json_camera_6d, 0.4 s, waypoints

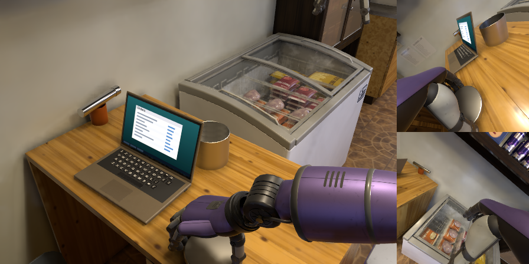R 571 -475 1442, 1 82 57, -76 -37 54, 168, tips 26 -19 216, 37 182 218, 7 183 219, -22 184 213, -49 181 180. L 37 324 1006, 0 82 57, 81 34 -48, 139, tips 27 0 218, 37 -165 219, 7 -166 219, -22 -160 213, -48 -161 189. Camera 1765, 0 -82 -57
{"right": {"position": [0.571, -0.475, 1.442], "rotation": [-0.655, 0.433, -0.619, -0.756, -0.370, 0.540], "gripper": 0.168, "thumb": [0.026, -0.019, 0.216], "index": [0.037, 0.182, 0.218], "middle": [0.007, 0.183, 0.219], "ring": [-0.022, 0.184, 0.213], "little": [-0.049, 0.181, 0.180]}, "left": {"position": [0.037, 0.324, 1.006], "rotation": [0.591, -0.462, 0.662, 0.807, 0.338, -0.485], "gripper": 0.139, "thumb": [0.027, 0.000, 0.218], "index": [0.037, -0.165, 0.219], "middle": [0.007, -0.166, 0.219], "ring": [-0.022, -0.160, 0.213], "little": [-0.048, -0.161, 0.189]}}

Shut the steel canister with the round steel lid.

{"right": {"position": [0.570, -0.475, 1.443], "rotation": [-0.655, 0.433, -0.619, -0.756, -0.371, 0.540], "gripper": 0.168, "thumb": [0.026, -0.018, 0.216], "index": [0.037, 0.182, 0.218], "middle": [0.007, 0.183, 0.219], "ring": [-0.022, 0.184, 0.213], "little": [-0.049, 0.181, 0.180]}, "left": {"position": [0.037, 0.305, 0.992], "rotation": [0.588, -0.463, 0.663, 0.809, 0.332, -0.486], "gripper": 0.124, "thumb": [0.027, -0.036, 0.219], "index": [0.036, -0.145, 0.221], "middle": [0.007, -0.153, 0.219], "ring": [-0.022, -0.159, 0.213], "little": [-0.049, -0.163, 0.189]}}
